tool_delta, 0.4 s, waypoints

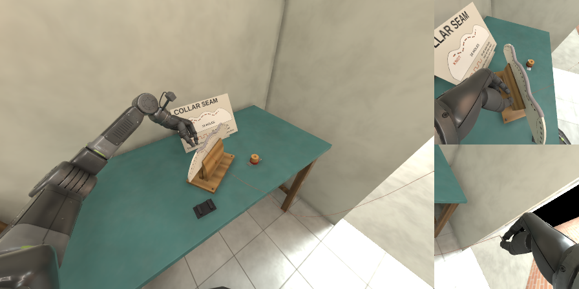R 672 306 292, 22 96 17, 36 -24 90, 0, tips 15 37 125, 17 50 125, 6 43 71, -10 41 63, -22 39 57. L -103 398 484, 46 76 -46, -42 -27 -87, 1, tips 15 -35 124, 16 -59 126, 6 -44 74, -9 -40 66, -21 -39 59. Base. Head 14 35. Camera 579, -1 65 76, 100 2 0

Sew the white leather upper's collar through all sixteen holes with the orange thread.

R634504517505551509500t501505499i500500500m500500500r500500500l500500500 L500500500500500500501t500500500i500500500m500500499r500500500l500500500 B500500500
